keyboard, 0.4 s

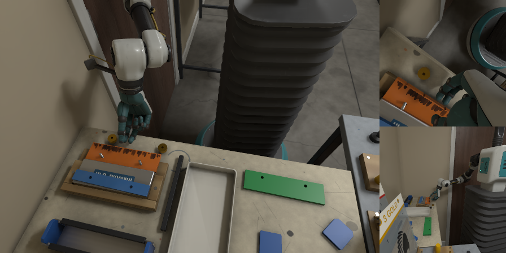R -186 551 346, -18 53 -83, 12 85 52, 25, tips 15 27 125, 24 67 126, 6 67 126, -10 40 66, -22 40 59. Base. Camera 610, -2 82 57, 100 2 0

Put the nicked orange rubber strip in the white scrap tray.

> a2 f21 s11
